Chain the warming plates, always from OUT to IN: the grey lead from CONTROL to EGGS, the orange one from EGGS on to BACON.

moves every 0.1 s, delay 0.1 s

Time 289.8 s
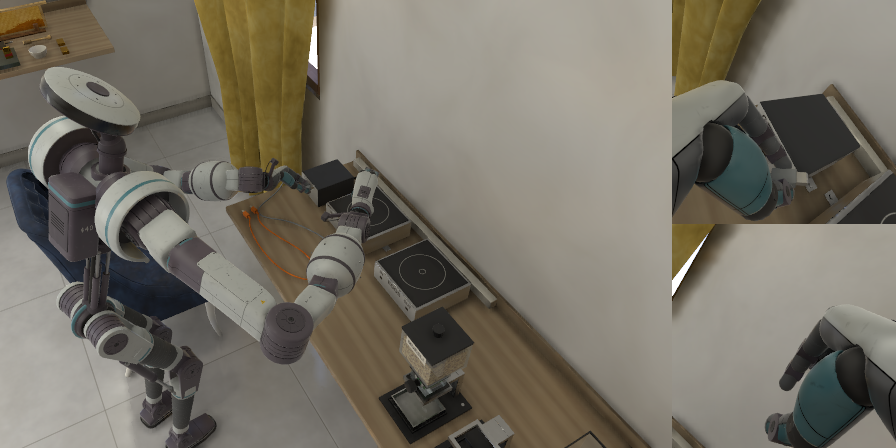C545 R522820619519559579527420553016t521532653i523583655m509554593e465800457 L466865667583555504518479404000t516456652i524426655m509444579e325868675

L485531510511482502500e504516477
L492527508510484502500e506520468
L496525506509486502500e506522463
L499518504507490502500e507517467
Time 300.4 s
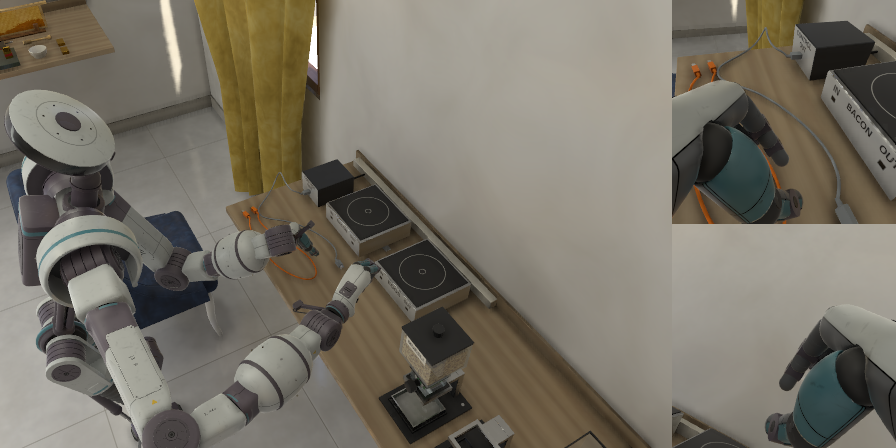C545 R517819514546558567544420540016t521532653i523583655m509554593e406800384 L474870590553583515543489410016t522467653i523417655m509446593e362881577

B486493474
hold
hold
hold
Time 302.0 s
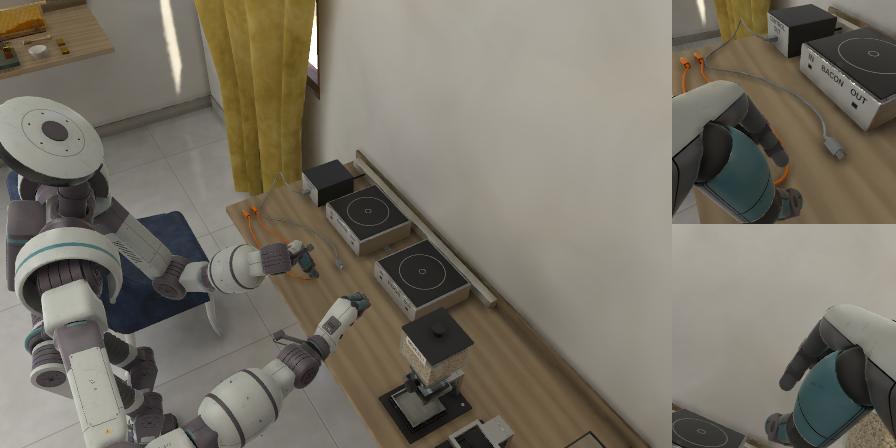C545 R511819490552557564549419533016t521532653i523583655m509554593e387803371 L477871572549587507527492404013t522466653i523419655m509446593e363880570

R502498494506502503500 L517498508501516511500t500494499i501506499m500500498e519488524
R500500495506503503500 L517498509502516511500t500501500i500499500m499500500e519487525
R501499494505503502500 L518498509502516512500t500499500i500501500e519486523
R501501493505502503500 L518498509501516512500t499502501i499496501m500500501e520484524
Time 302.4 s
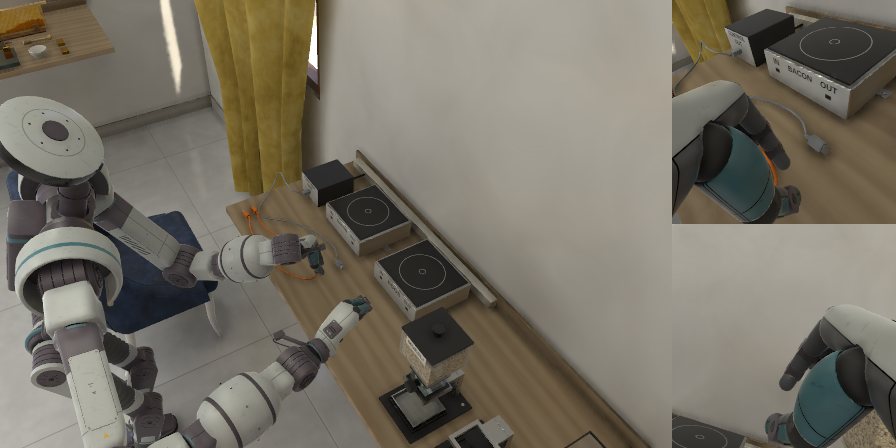C545 R511819489551555566554420525016t522532653i523583655m509554593e385810372 L483871576534594500506497400009t522463652i524422654m509446592e370875579

R502497493506502502500e491531508 L519498508501516511500t500501501e521482527
R501500495506503503500e487548514 L518499509501516511500e521479530
R500502495506503503500e486551517 L518500510501516512500e521477532
R502497493505503503500e490536515 L518496509501516511500e522473531
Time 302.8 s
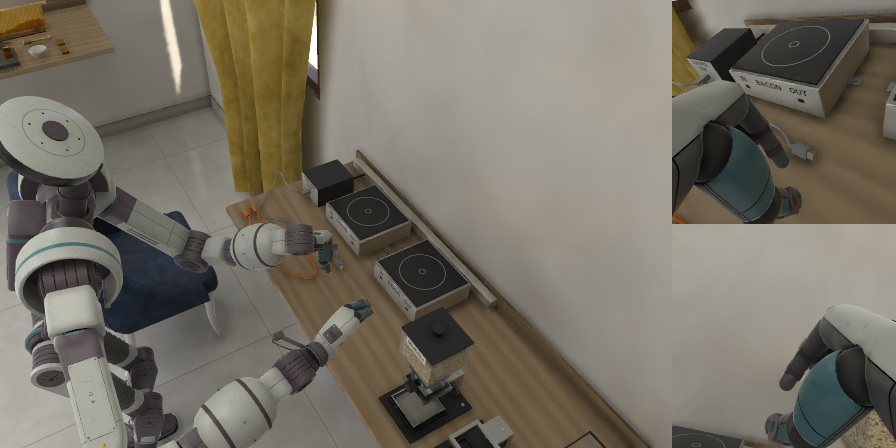C545 R511819487550552569558421517016t522532653i523583655m509554593e380824375 L490871579517598496484499401013t521466653i523419655m509445593e379868589

R501502494506503504500e490536516 L518499509501515511500e520476524
R501500494506502503500e492532515 L517500508501515511500
R501499494505502502500e492529515 L517500507501516512500
R501499494505503502500e493527515 L516500507501516512500
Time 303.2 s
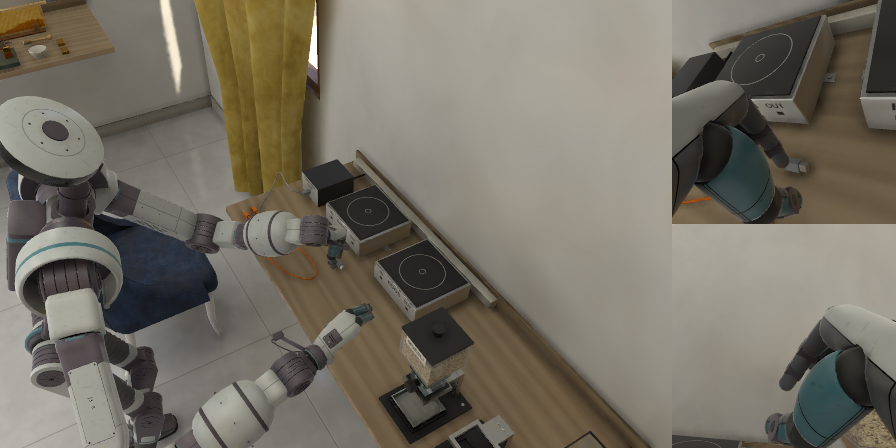C545 R512818484551548571563422508016t522532653i523583655m509554593e376840382 L497870583498600496461496408013t521466653i523419655m509445593e389856600

R501499495505503503500e493524515 L516500508501516511500
R501501495506502503500e494524515 L514502507501515511500
R501498495506502503500e494522515 L513502507502515511500
R501500495506503503500e494522515 L511504506502516511500
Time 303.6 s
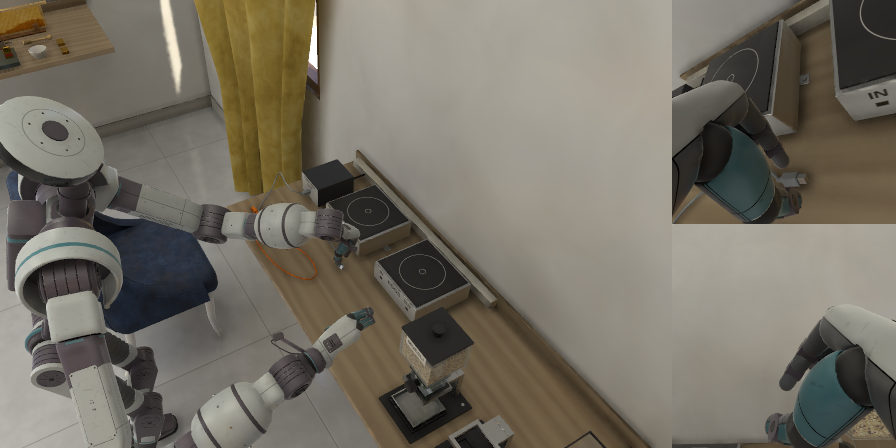C545 R512817482551545573565424501016t522532653i523583655m509554593e374847387 L502870586482598500445490417013t521466653i523419655m509445593e394849602

R501499494505503503500e495520515 L511504506501516511500
R500500494505502503500e495520515 L509505505501516511500
R500500495506502503500e495519516 L507505504501515511500
R501499495506503503500e496518516 L505506504502515511500
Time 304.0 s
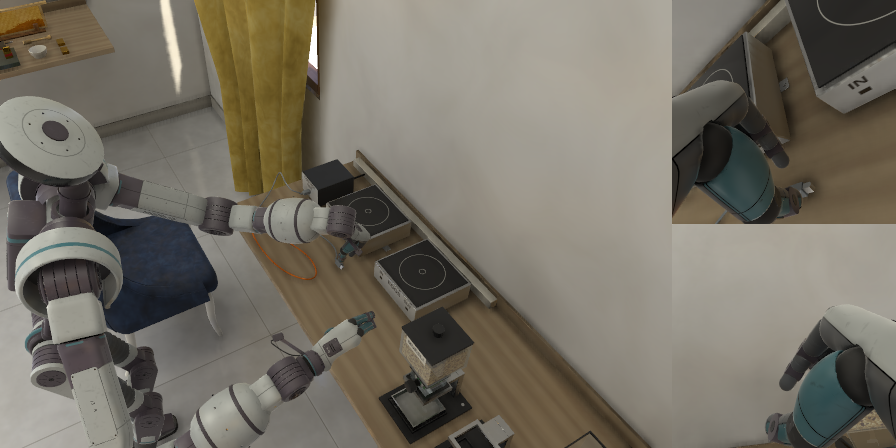C545 R513817480552542575568427493016t522532653i523583655m509554593e372855392 L505872588467594508431481431013t521466653i523419655m509445593e399841602

R501500495505503503500e496516515 L504507503502515511500e508484503
R501500496504502502500e497514513 L502508502501513509500e507486506
R500499497503501501500 L501506502500509506500e504489507
R500499499502501501500 L500502502500504503500
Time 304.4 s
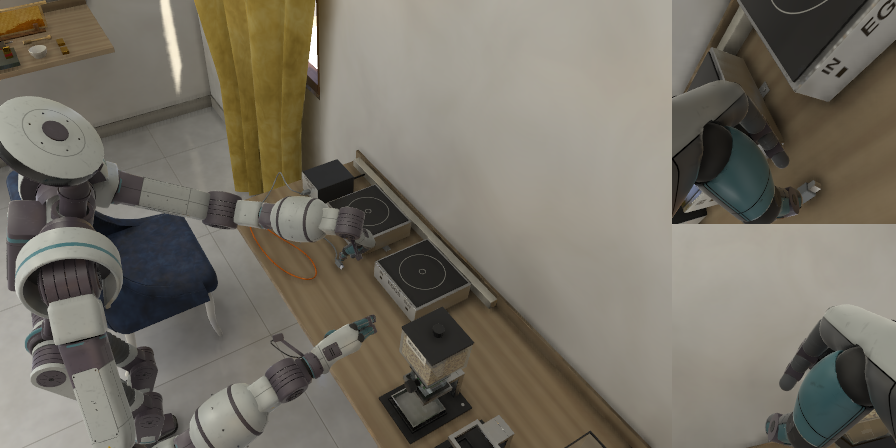C545 R513817478553538576571431486016t522532653i523583655m509554593e370861398 L506875590455587518421471445013t521466653i523419655m509445593e403835603

L499501501
hold
hold
hold
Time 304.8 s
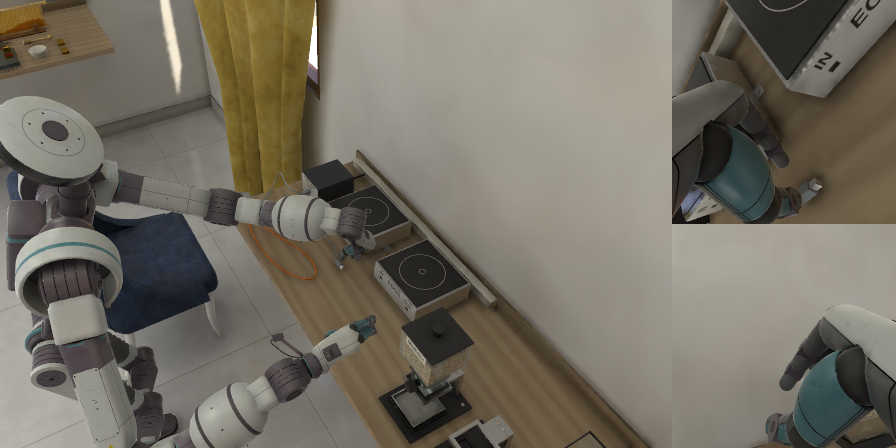C545 R513817478553537576571432484016t522532653i523583655m509554593e370863400 L506875590453586520420469448013t521466653i523419655m509445593e404833604

L495510502500502499500
L490519504
L486527506500502499500
L488523505500502499500
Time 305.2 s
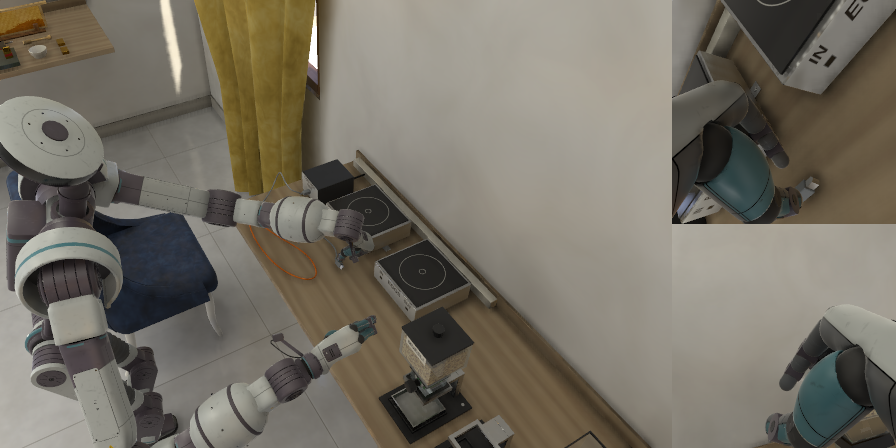C545 R513817478553537576571432484016t522532653i523583655m509554593e370863400 L504879591454586521419470450013t521466653i523419655m509445593e401837606

L490519504
L493513502t500498500i500502500
L497507501t500494500i501505500
L498505501499500500500i501505500
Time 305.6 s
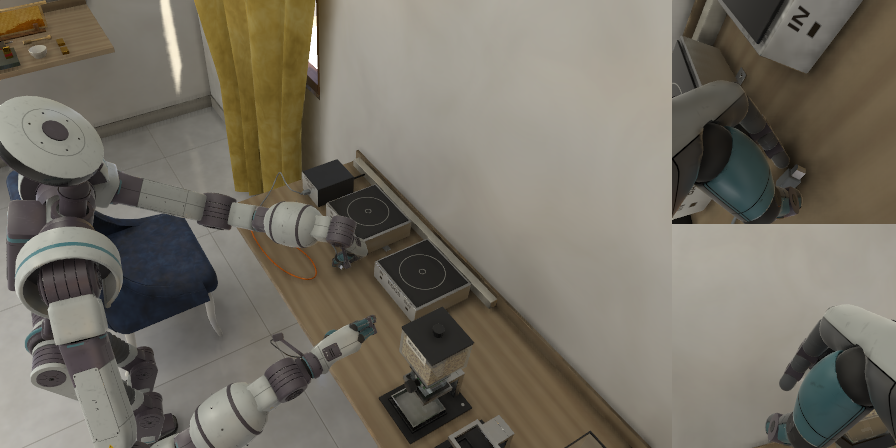C545 R513816478553537576571432484016t522532653i523583655m509554593e370863400 L500886593456587522418471451013t521465653i523419655m509446593e397843609

L499506501t500495500i501505500
Lt500495500i501505500
Lt500496500
L498505499501500500500t500498500i500502500
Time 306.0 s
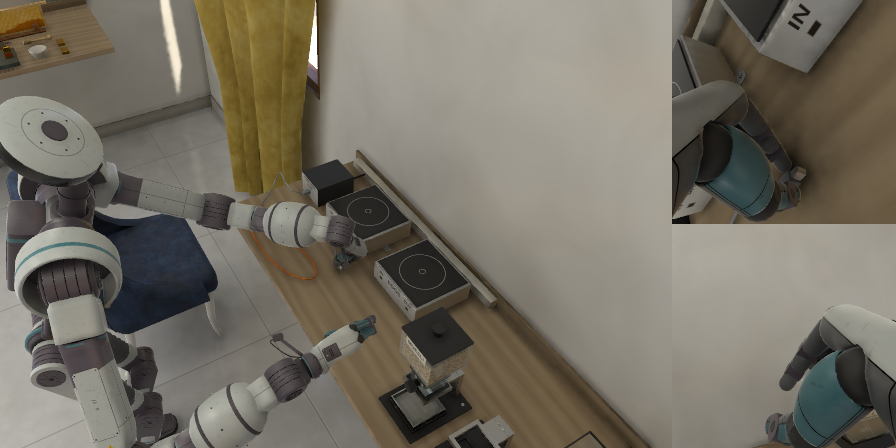C545 R513817478553537576571432484016t522532653i523583655m509554593e370863400 L500887593457587521418471451002t521459654i524426655m509446593e396843609

L497506498504500494500t500497499i500503499
L495506498507500487500t501493498i501507498m500500496
L494507497509500483500t501489496i501509497
L495507498509500484500t502489497m500500496e481517514
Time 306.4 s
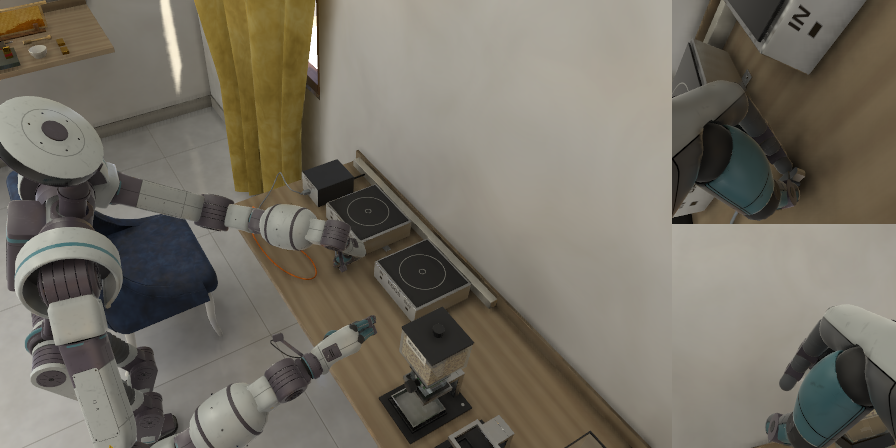C545 R513817478553537576571432484016t522532653i523583655m509554593e370863400 L500887593465590526416481450001t521459653i524428655m509445592e393846611

R501500500 L498506499506500490500i501507498m500500496
Lm500500496
Lt504490497m500500496
L501505501500500500500m500500496
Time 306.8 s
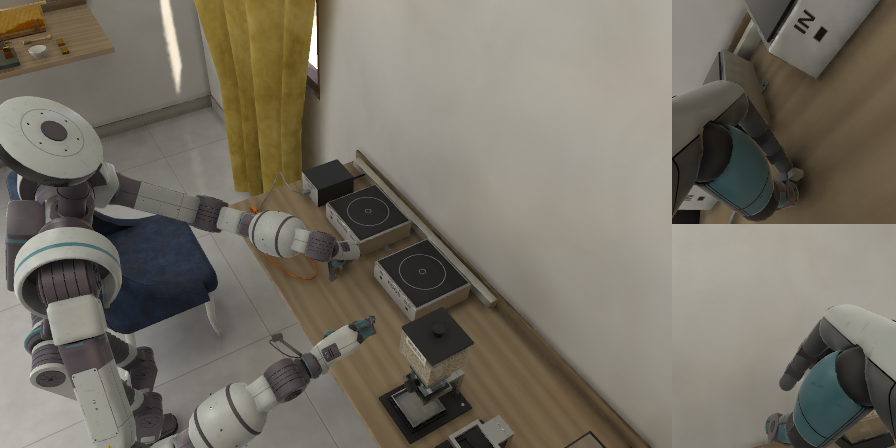C545 R513816478553537576571432484016t522532653i523583655m509554593e370863400 L499888592479591534414499449000t519458653i524429654m509445586e388851615

hold
Li501506498m500500496
R500502503501500501500 L501502501499499500500t505483495i502512496m500499497
R498503508503501502500 L501496500496497500500t506477492i503518493
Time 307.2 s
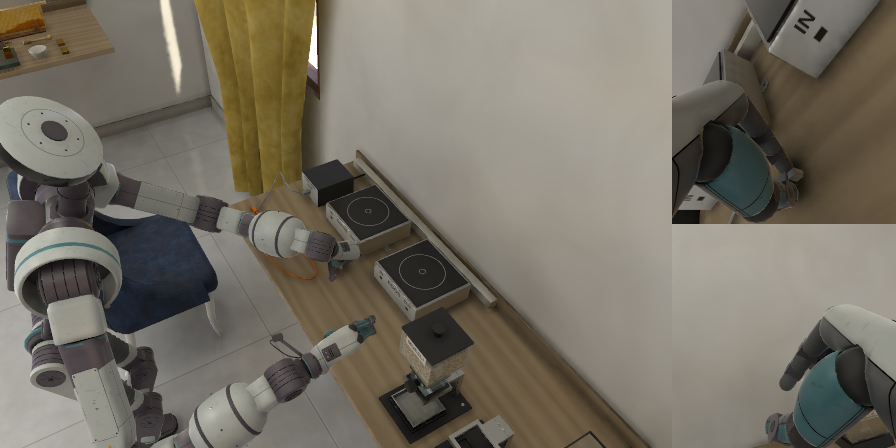C545 R513816478553537576571432484016t522532653i523583655m509554593e370863400 L499888592479592534414499449001t519458653i524429654m509445581e388851615

R495506518506503503500e496530536 L501489500492495499500t506477492m500499499
R492509529510505505500e494539551 L501481501488491499500t506480494i503517494m500500499
R489512538512505506500e492541559 L501478502486489499500t505487497i502510497m500500498
R488513541512505507500e490538562 L501478500485488499500t504490498i501507498
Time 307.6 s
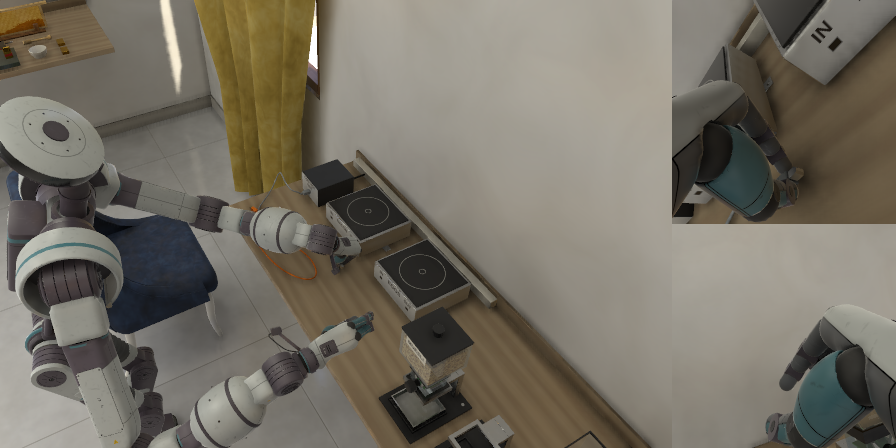C545 R511819484554534577574437476016t522532653i523583655m509554593e368873412 L500884592478595524418495443000t520457652i524429654m509444580e388851614

R488514542512506507500e487536569 L502479499485488499500
R487516542513506507500e483535580 L503479498484487499500e505494497
R486516543513506507500e480532586 L502481498484487500500e506491503
R486515544513505507500e479523575 L502481499485488499500e506489508
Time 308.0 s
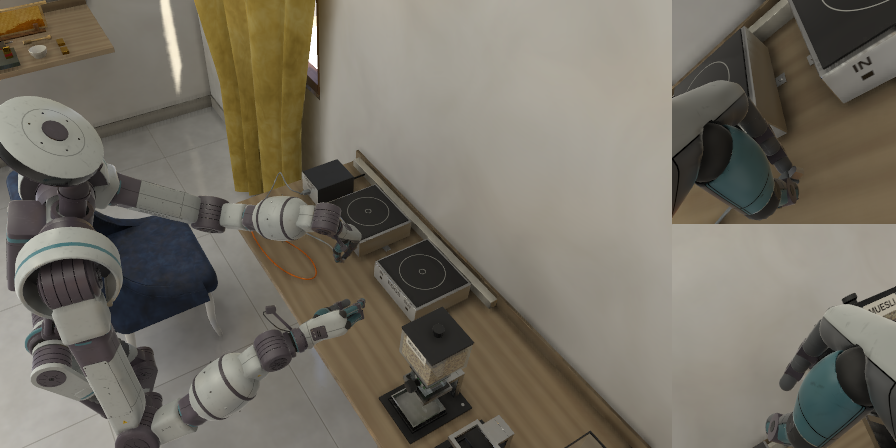C545 R506824501557525578577450460016t522532653i523583655m509554593e363888440 L500875590478598499429483432001t521457653i524428655m509444578e390849612

R486515544512505507500e480515560 L502480499485488499500e505489510
R486515543512505507500e479510549 L502480497485488499500m500500501e504489510
R487516542512506507500e478507549 L502482495485488499500e503491510
R487514542513506507500e478504551 L503481495485488499500e502491510
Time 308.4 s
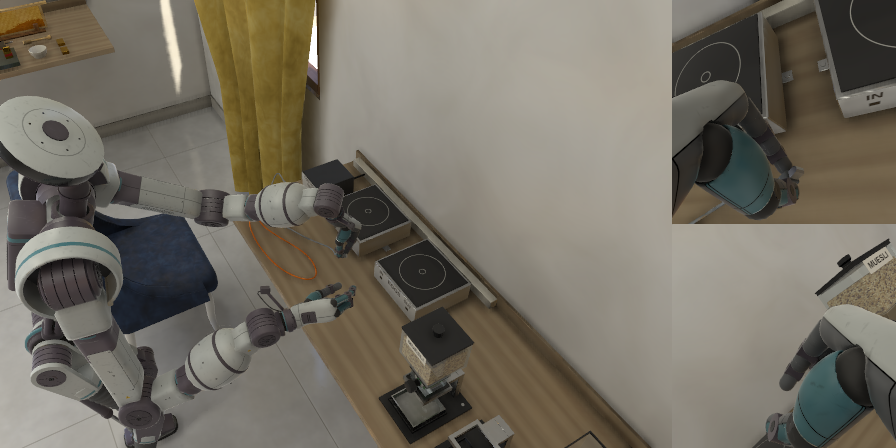C545 R500829518561517578578466447016t522532653i523583655m509554593e354895466 L501867589482595474440469426001t521457653i524428655m509444578e392845616

R487514542513505507500e477502553 L502482496484487499500t504488496i502511496e501493510
R488513542512505507500e477499552 L502483497484487499500t504489497i502510497e499494511
R489513540512505507500e478497550 L502483496484488499500t504486496i502512496e498495511
R490512538512505507500e480494547 L502482494484488499500t503490497i501508497e498496511
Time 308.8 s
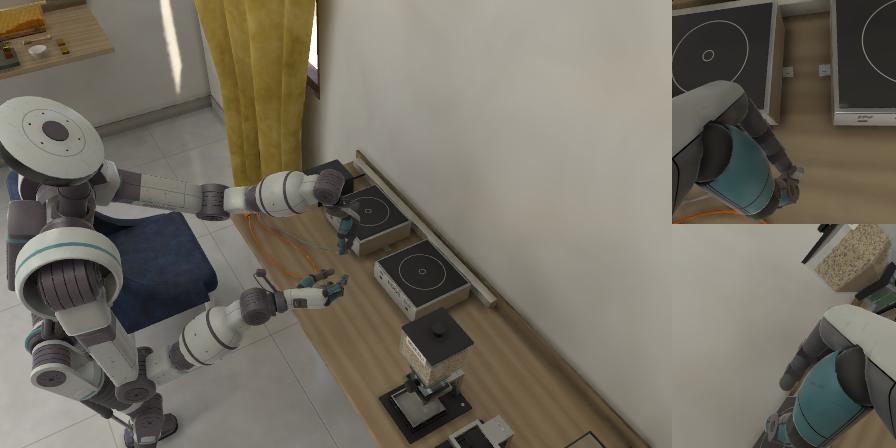C545 R495835537566509575575486436016t522532653i523583655m509554593e343896492 L503859586491586450455452425001t522457653i525428655m509444579e392842621

R492513536513505507500e481493544 L502483494484488499500t503488496i501511496e497498511
R493511535513506507500e484492540 L502483495484488499500t503490497i501509497m500500499e496498511
R495510532512506507500e486490538 L502483495484488499500t503488496i501511496e495499511
R496509530512505507500e488489538 L501484495485488499500t503490497i501509497e493500512
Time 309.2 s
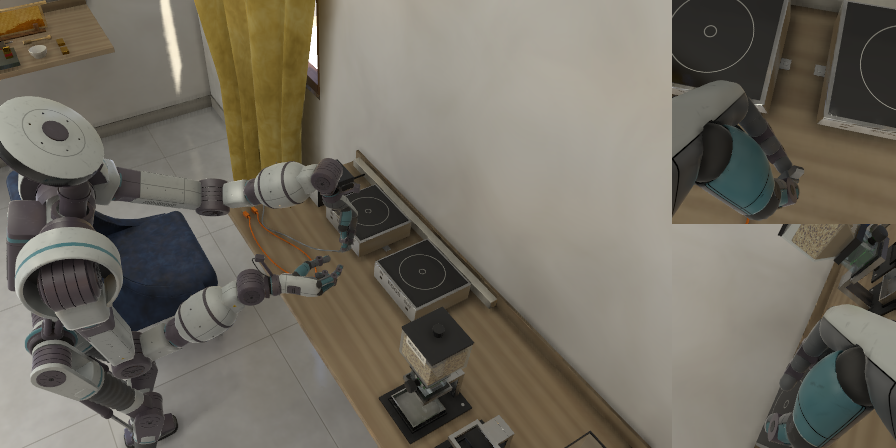C545 R492839551571502571571506429016t522532653i523583655m509554593e336893509 L504851582503573432466437431001t522457653i524428654m509444578e390841626

R499507528512505507500e491488537 L501483495485488499500t503488497i501511497e493501512
R500506525513505508500e495488534 L501483494484488499500t503490497i501509497e492502512
R502504521511505507500e498489527 L501485495485489499500e492502511
R503504514509504505500e500492519 L500488497488491499500t504488496i502511496e493502509
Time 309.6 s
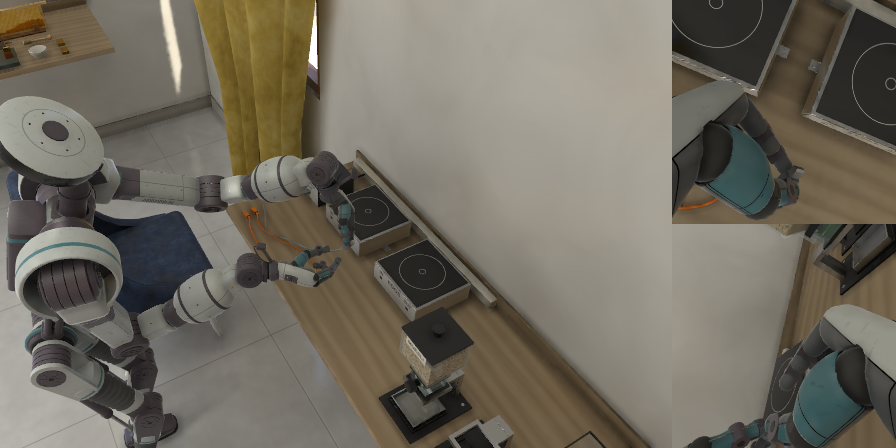C545 R492842562575497566564525428016t522532653i523583655m509554593e333888522 L505843579517557420475424440001t522457653i524428655m509444578e387841630

R503502508505503503500e502495511 L500492498493495500500t503490497i501509497e495501506
L500497499497498500500e498501503
Le499500501
L500501500499500500500
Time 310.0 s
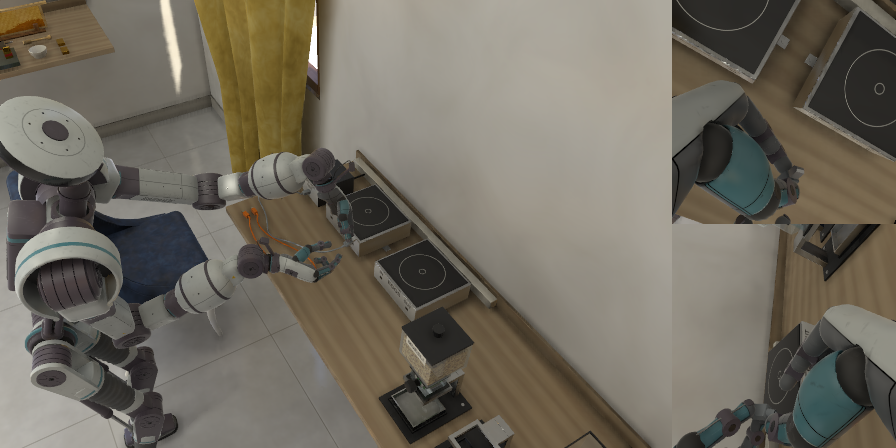C545 R493843564578496563561532427016t522532653i523583655m509554593e333887525 L506840579523550417479419446001t522457653i524428654m509444578e386841632

hold
hold
hold
hold
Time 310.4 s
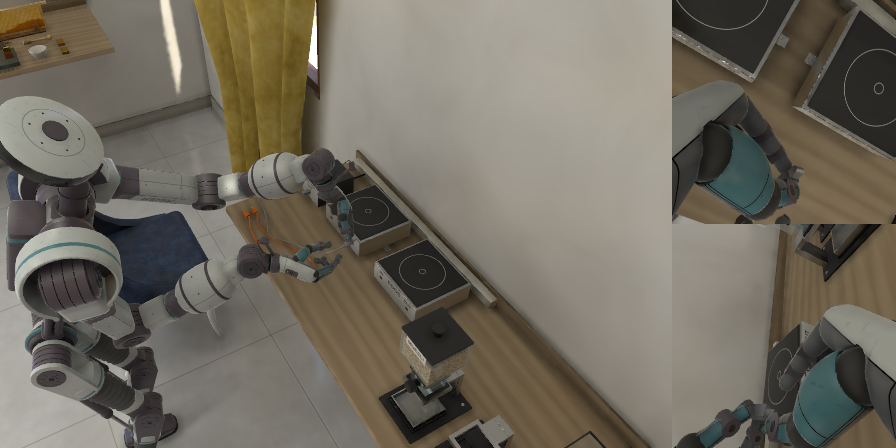C545 R493843564578496563561532427016t522532653i523583655m509554593e333887525 L506840579523549416479418446001t522457653i524428654m509444578e386841632

hold
hold
hold
hold
R506498505500502500500e508499503
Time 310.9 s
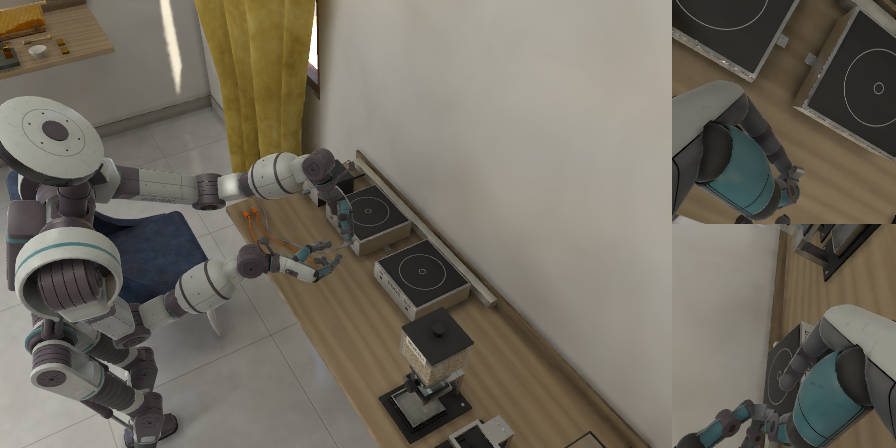C545 R493843564578496563561532427016t522532653i523583655m509554593e334887525 L506840579523549416479418446001t522457653i524428654m509444578e386841632

R513496511500504501500e517498506
R518496515500506501500e524497507
R518497514500506501500e524497504
R515500511e522499499
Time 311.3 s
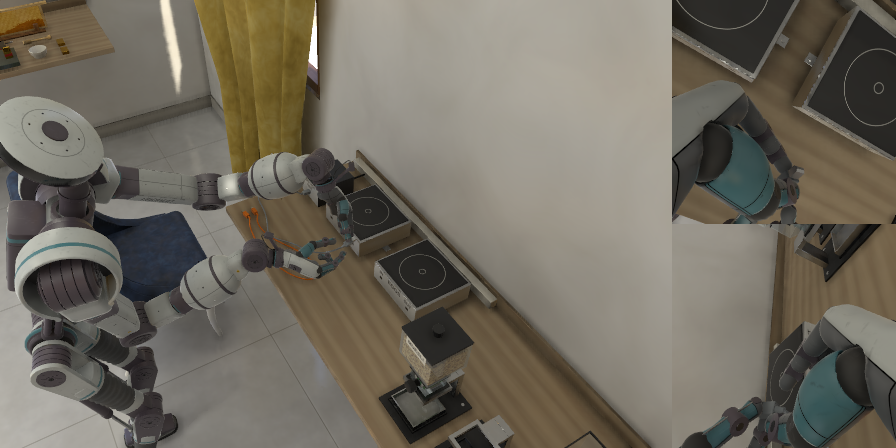C545 R497841568581496559557533425016t522532653i523583655m509554593e339886527 L506840579523549416479419446001t522457653i524428654m509444578e386841632

R512501509e518501495
R508503507e515503492
R506502505t500501500i500498500e513503490
R504502503t500504500i501495500e511504489
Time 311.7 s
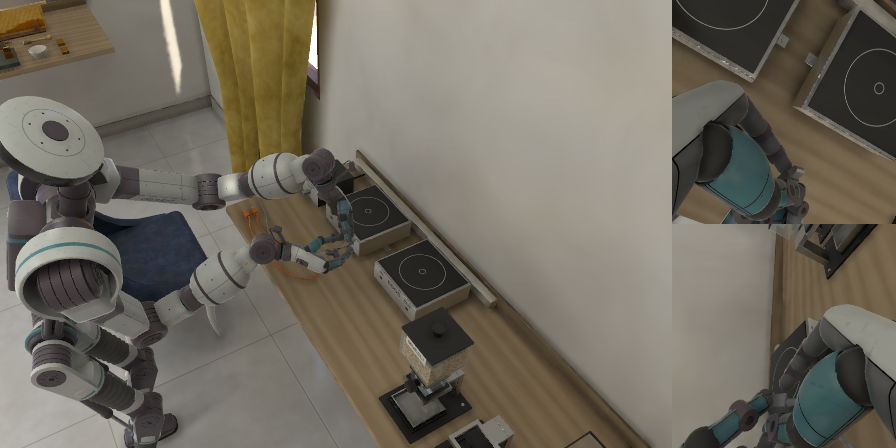C545 R502842572582497557554533423016t522532653i523583655m509554593e348887524 L506841579523549416479419446001t522457653i524428654m509444578e386841632

Ri501495500e510503489
Rt500504500i501495500
Rt500503500i501495500
R500500500t499503500i500495500
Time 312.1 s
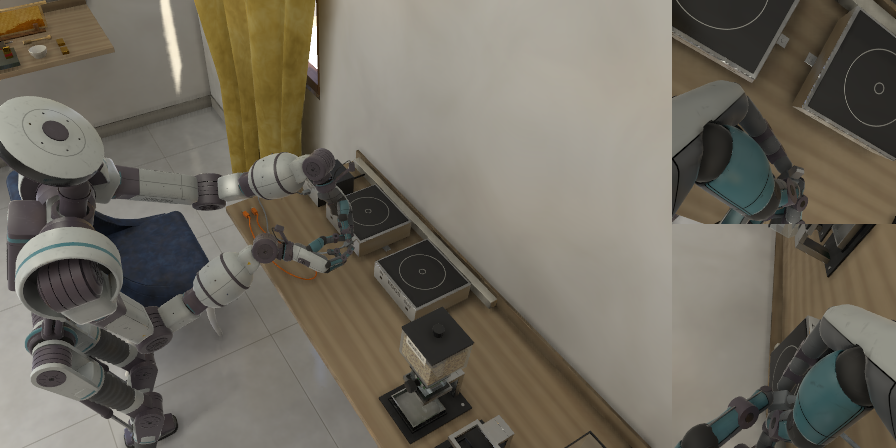C545 R503842572582497557554533423008t522537653i524577655m509554593e350887522 L506840579523549416479419446001t522457653i524428654m509444578e386841632

Rt500503500i500497500
Rt500503501i499500500
Rt500504500
Rt500505500 L500500499
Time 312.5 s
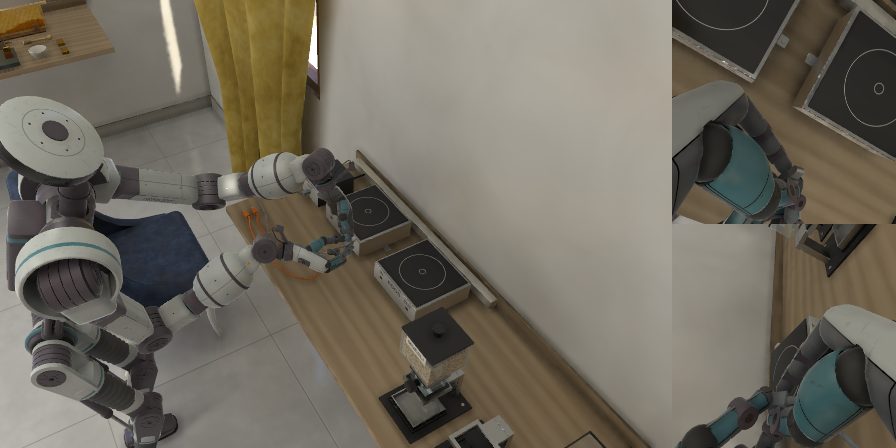C545 R503842572582497557554533423005t521540653i524575655m509554593e350888522 L506840579523549416479418446001t522457653i524428654m509444578e386841632

Rt500506498i501491498m500500499
Rt502517494i504478493m500500497
Rt503528488i506467486m500499496
Rt504531487i507466485m500500496
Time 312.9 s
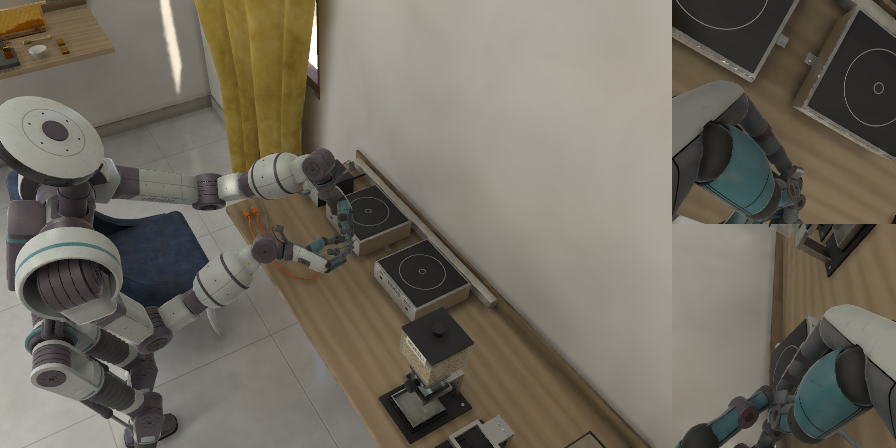C545 R503842572582497557554533423001t522542653i524574655m509554591e351888522 L506840579523549416479419446001t522457653i524428654m509444578e386841632

Rt504531487i506466484m500500496
Rm500500496
Rm500500496
Rm500500496
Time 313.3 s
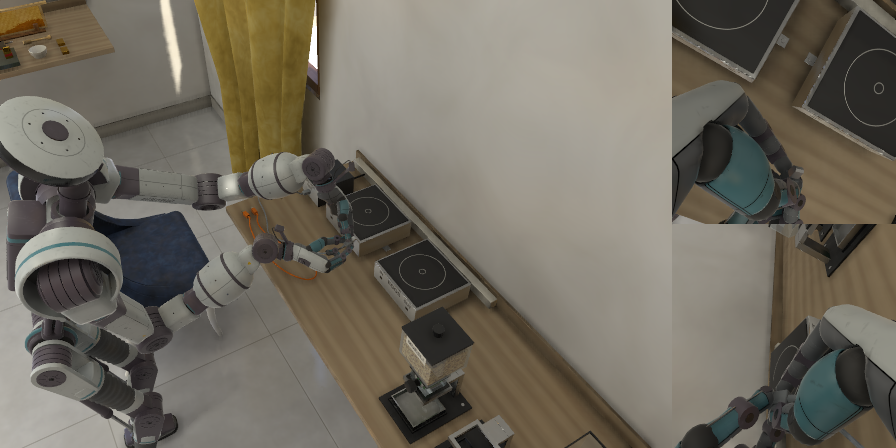C545 R503842572582497557554533423000t521543653i524574655m509554587e351887522 L505840579523549416479418446001t522457653i524428654m509444578e386841632

hold
Rm500500496
hold
hold
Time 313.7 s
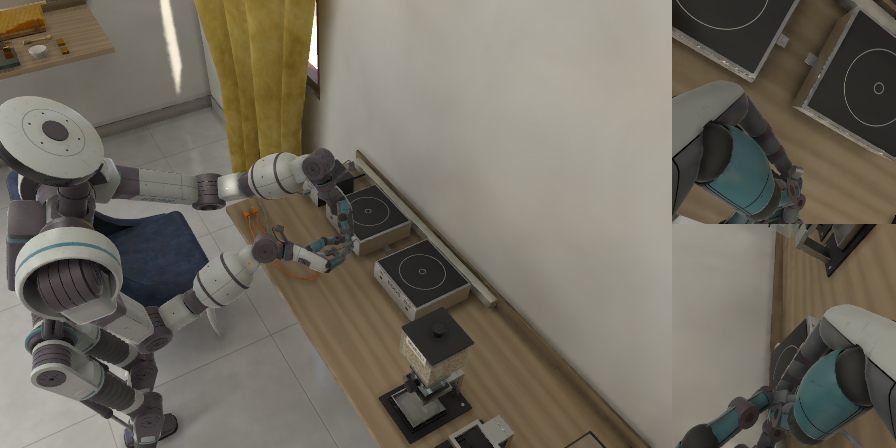C545 R503842572582497557554533423000t521543653i524574655m509554582e351887522 L505840579523549416479418446001t522457653i524428654m509444578e386841632

Rm500501498
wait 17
Lt502495499i501504499
L500500500t500501500i500501500
Li500499500
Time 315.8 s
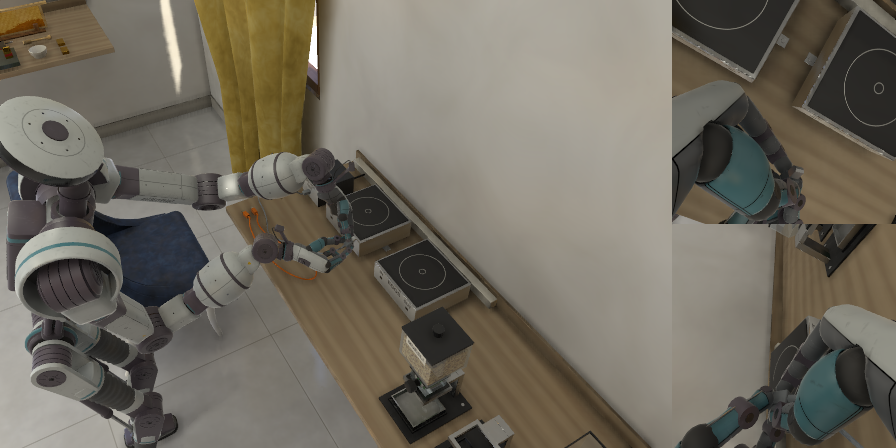C545 R503842572582497557554533423001t521543653i524574655m509555579e350887522 L506840579523549416479418446001t522457653i524427654m509444578e386841632

L500499501
L499496506t501500500i500499500
L497493512t501501500i500499500
L494488521t500505500i499495500m500500501
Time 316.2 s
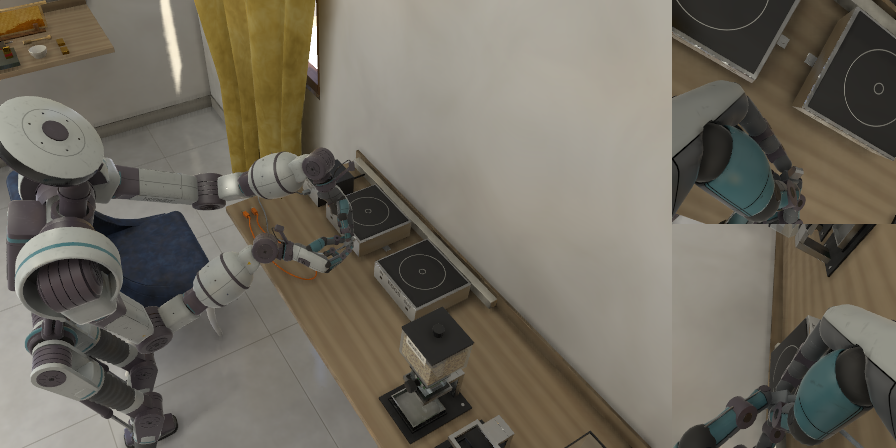C545 R503842572582497557554533423001t521543653i524574655m509555579e350888522 L505840579523549416479418446003t522459653i524426655m509444578e386841632

R501502500499500500500e502501497 L493483525t500508500i499492500m500500502
R504508498496500501500e511504485 L496475519502502500500m500501508
R508518495492500503500e522508470 L499470508503503501500t500504500m500503508
R514531491488500506500e535510452 L503464496504505501500i500498500m500501509
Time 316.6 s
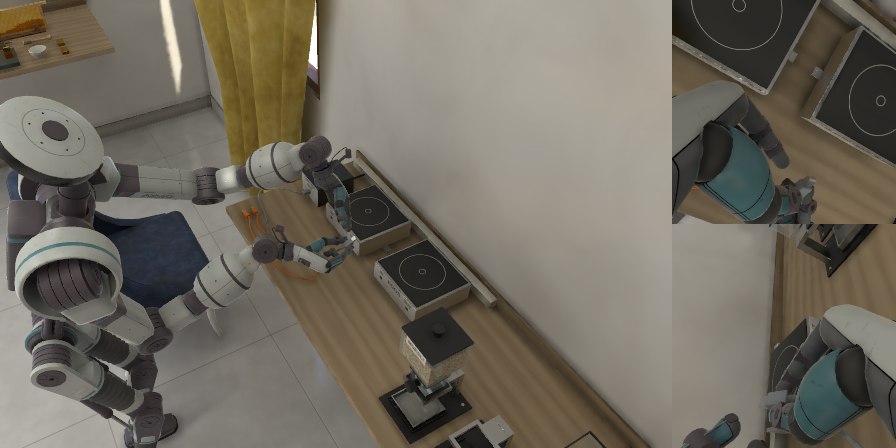C545 R504844572582500557554530422001t521543653i524574655m509555579e354889516 L503831588522551417478419445014t522466653i523418655m509445583e387836637

R518540487484500508500e546508439 L504464491505505501500m500499505
R520543486482500509500e553502433 L504467492505505500500m500498505e516467504
R519545487482499510500e555494436 L502476496503503501500m500500503e509470511
R520544491481499510500e556487443 L501487500m500500502e504480509
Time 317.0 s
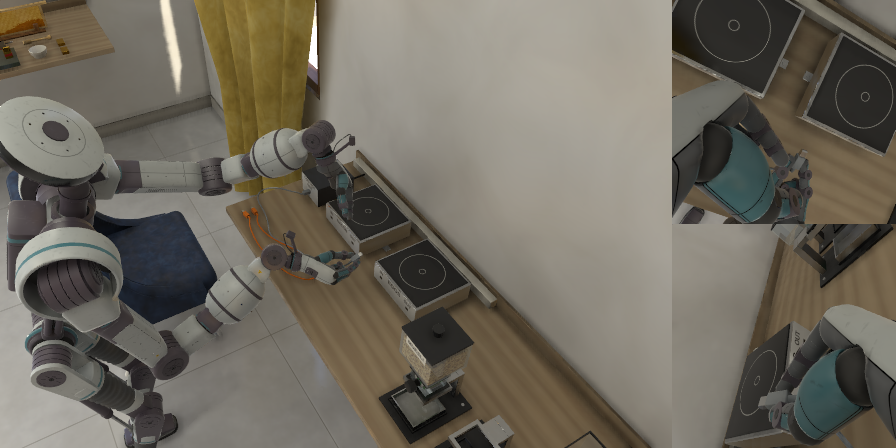C545 R511861567582520553551518416001t521543653i524574655m509555579e374890492 L504818585516556419475423442015t522467653i523417655m509445591e393824639

R521541494481499510500e555482454 L500496501500501500500m500500502
R520534497484499509500e543483474
R517526500487499507500e532485488 L500501500500500500500
R512516504491499505500t506530488m500501500e524488495
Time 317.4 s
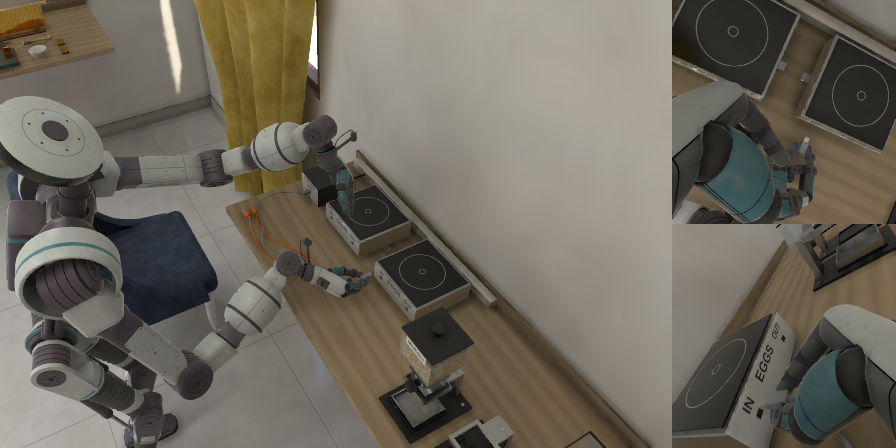C545 R518877564579539547549505413000t521543653i524574655m509555579e389885480 L504816586515556419475423442015t522467653i523417655m509445593e393822640

R508509503494499504500e519489496 L499499500
R504505502e511494498
hold
hold
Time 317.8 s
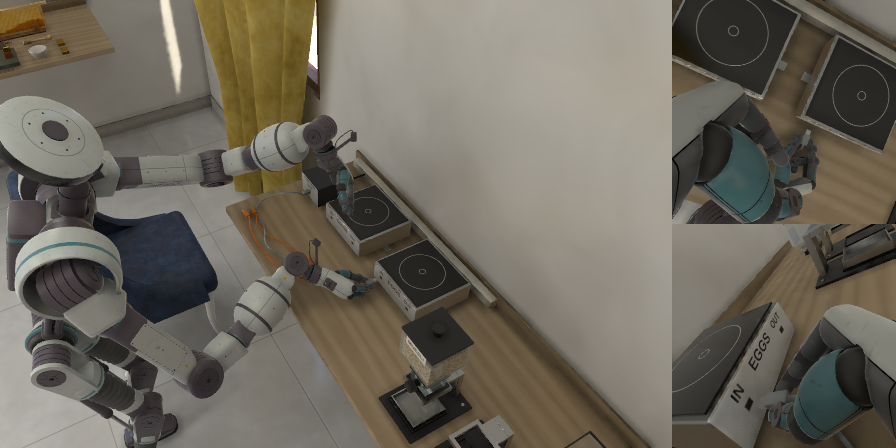C545 R522882565577547543550499413001t522543653i524573655m509556579e396881479 L504816586515556419475423442015t522467653i523417655m509445593e393822640

hold
hold
R500500500
hold
hold
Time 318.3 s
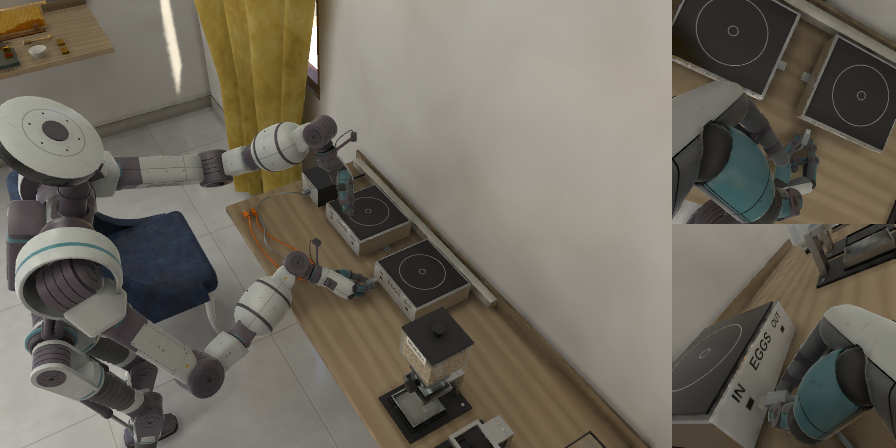C545 R522882565576548544550500413001t522543653i524573655m509556579e397881479 L504816585515556419475423442015t522467653i523417655m509445593e393822640

hold
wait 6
R503500502499503500500
R505501505499505501500
R506501507500505501500
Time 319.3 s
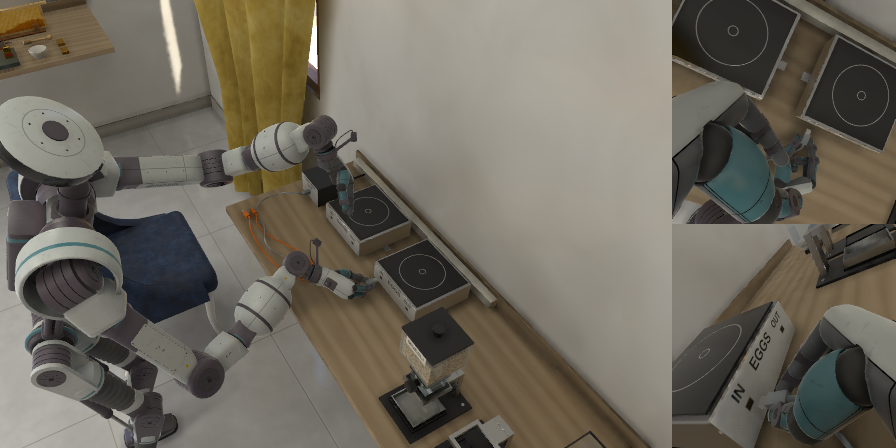C545 R523882565577548542549499413001t522543653i524573655m509556579e397881480 L504816585515556419475423442015t522467653i523417655m509445593e393822640

R505501505500504501500
R505500503
R505499503
R505500502
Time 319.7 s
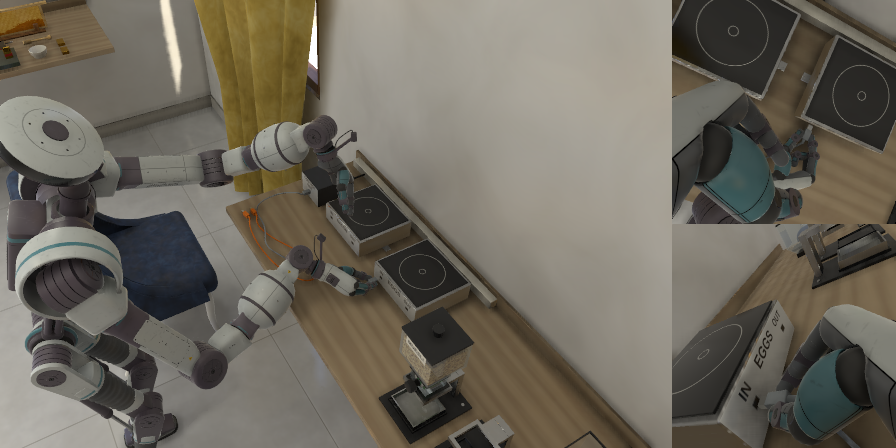C545 R525882568579549538544500410001t522543653i524573655m509556579e399879486 L504816586515556419475423442015t522467653i523417655m509445593e393822640

R505501502
R504501502
R504500502
R504500502
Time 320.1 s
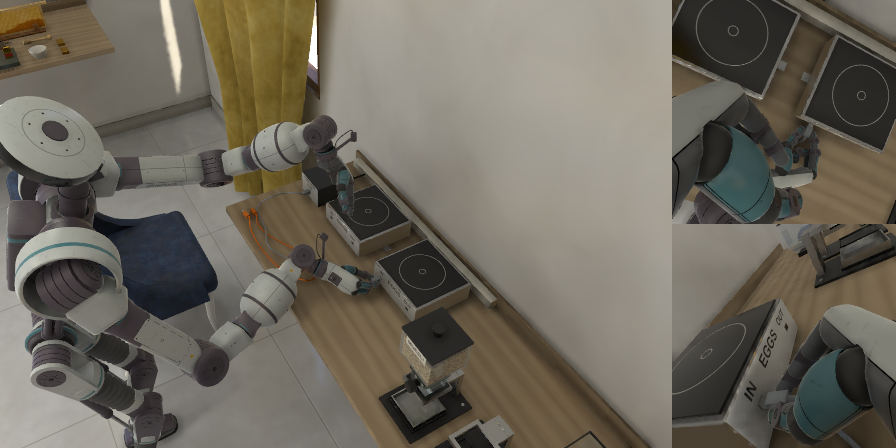C545 R527882568579549538544500410001t522543653i524573655m509556579e399879487 L504816585515556419475423442015t522467653i523417655m509445593e393822640

hold
hold
hold
hold
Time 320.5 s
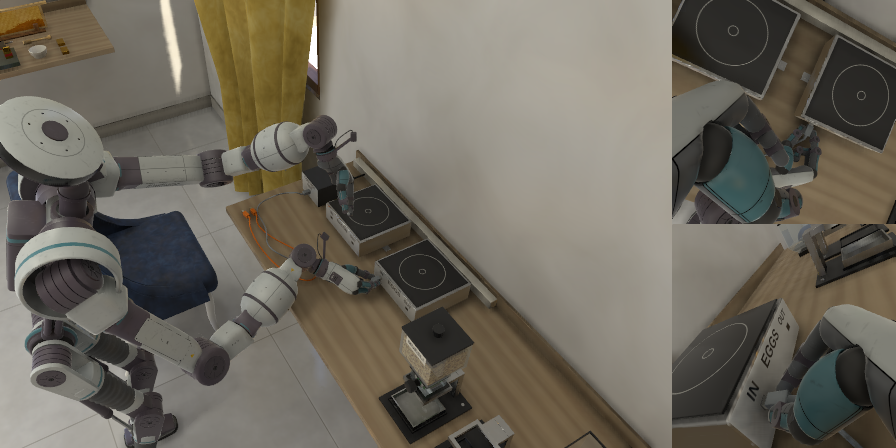C545 R527882569579549538544500410001t522543653i524573655m509556579e400879488 L504816585515556419475423442015t522467653i523417655m509445593e393822640

hold
hold
hold
hold
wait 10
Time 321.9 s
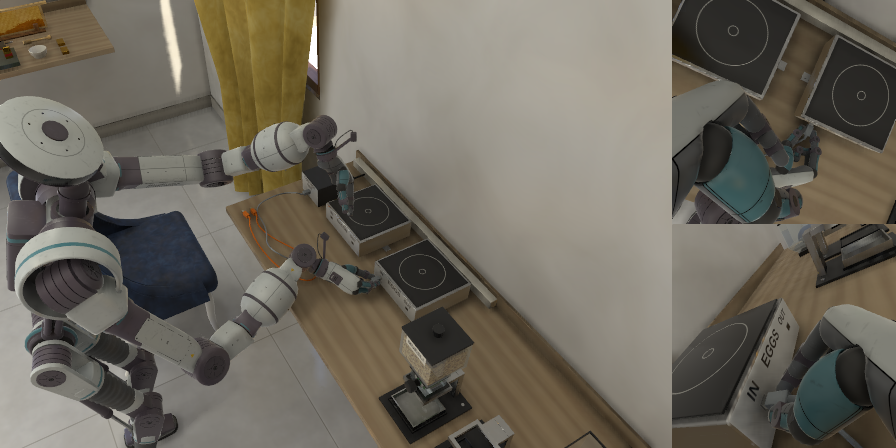C545 R527882569579549538544500410001t522543653i524573655m509556579e400879488 L504816585515556419475423442015t522467653i523417655m509445593e393822640

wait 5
R503500502
R504500503502500501500
R506500504503500502500
R507500504504500502500
R508500504503500502500
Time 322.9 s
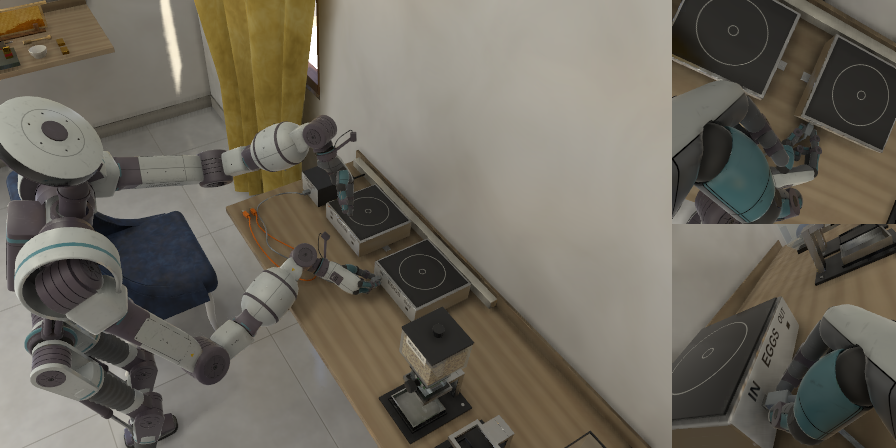C545 R528882569578549539543503410001t521543653i524573655m509556579e400878489 L504816585515556419475423442015t522467653i523417655m509445593e393822640

R508501505503500502500
R509501505
R507501504502500501500e506496501
Rt505531487e506496501
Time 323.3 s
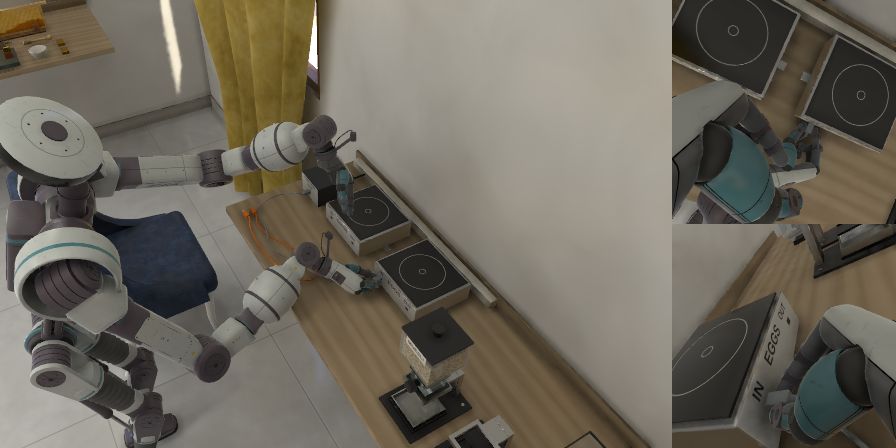C545 R529882569577550540543507410001t520543652i524574655m509556579e401878490 L504816585515556419475423442015t522467653i523417655m509445593e393822640

hold
R506501504
hold
hold
R503501502498499498500
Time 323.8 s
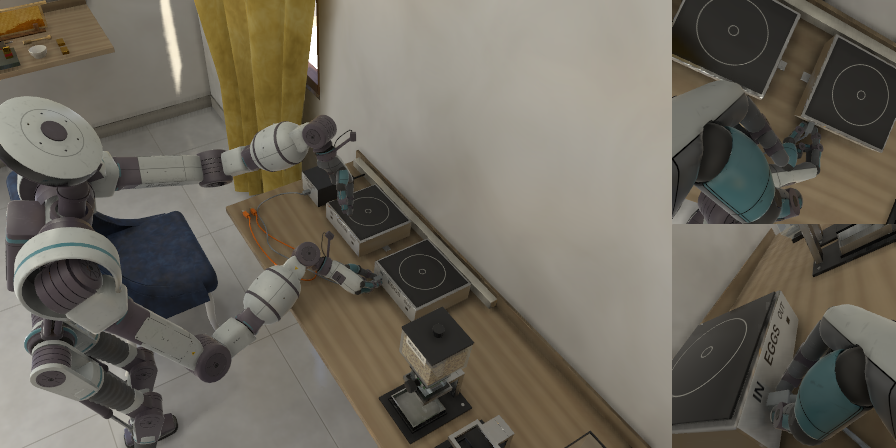C545 R529882569577550541543508410001t519544652i524574655m509556579e401878490 L503816585515556419475423442015t522467653i523417655m509445593e393822640

R500501500495499497500
R498501500494499497500
R498500500495500497500
R498500500
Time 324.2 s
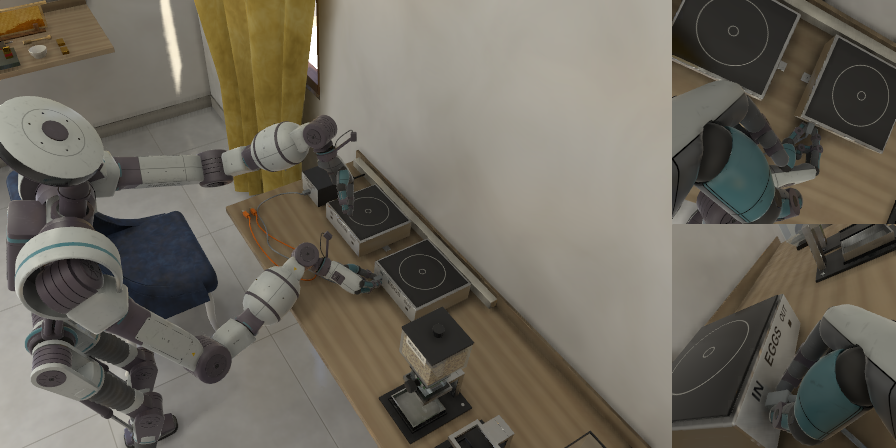C545 R529882569578549538543501410001t521543652i524574655m509556579e401878489 L504816586515556419475423442015t522467653i523417655m509445593e393822640

hold
hold
R500500500t502516495i503482494
R501500501t499500500i500499500
Rt500499500i500501500
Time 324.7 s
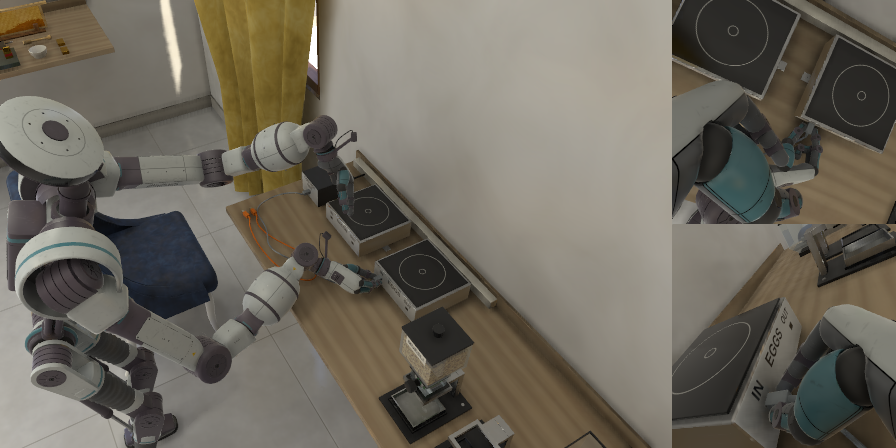C545 R529882569579549537543500410002t521542653i524574655m509556579e401878489 L504816585515556419475423442015t522467653i523417655m509445593e393822640

R500499500
R496496498t501500500i500500499
R490491495t501500500i500500499
R481483489t500496500i499504500m500500501
